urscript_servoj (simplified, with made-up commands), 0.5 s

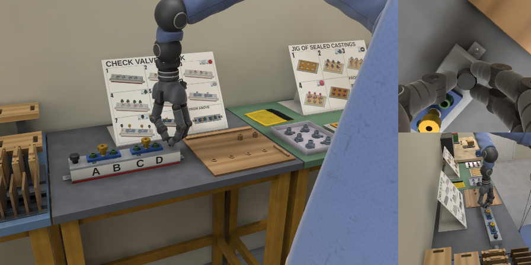R joints 115 25 -117 110 -67 15 -18, 711 -69 81, 1 -1 -100, -98 -19 0, 14, tips 0 -20 177, 15 16 178, -15 18 177. Torso joints 639. Camera -52 579 520, 65 -65 -39, -71 -70 0
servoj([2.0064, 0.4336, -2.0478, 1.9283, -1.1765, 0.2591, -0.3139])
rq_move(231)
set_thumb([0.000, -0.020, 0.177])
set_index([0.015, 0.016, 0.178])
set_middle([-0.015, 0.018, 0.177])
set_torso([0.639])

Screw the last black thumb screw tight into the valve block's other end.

servoj([1.9476, 0.4574, -1.9647, 1.9258, -1.2555, 0.2299, 0.6434])
rq_move(254)
set_thumb([0.000, -0.008, 0.172])
set_index([0.015, 0.009, 0.175])
set_middle([-0.015, 0.011, 0.175])
